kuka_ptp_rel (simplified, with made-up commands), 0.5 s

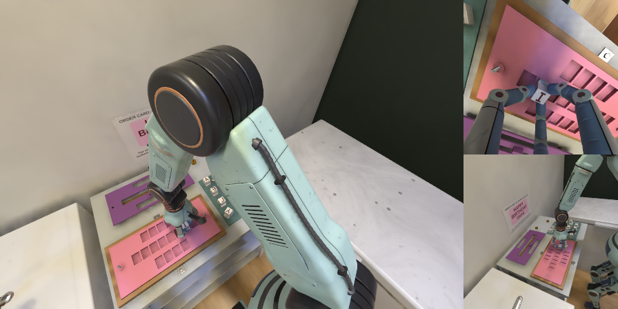R joints -20 29 122 -6 23 -65, 369 143 866, -1 0 -100, -2 100 0, 24, tips 0 -18 146, 18 10 146, -18 10 146. Torso joints 292. Base. Camera 37 165 1544, 56 -39 -73, -57 -82 0

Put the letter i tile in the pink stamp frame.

PTP_REL {A1 -0.01, A2 0.31, A3 -0.02, A4 -0.07, A5 -0.29, A6 0.09}
GRIP(9.3)
SET_thumb({thumb_x 0.0, thumb_y -4.5, thumb_z 1.6})
SET_index({index_x 7.9, index_y 3.4, index_z 3.4})
SET_middle({middle_x -7.8, middle_y 3.4, middle_z 3.4})
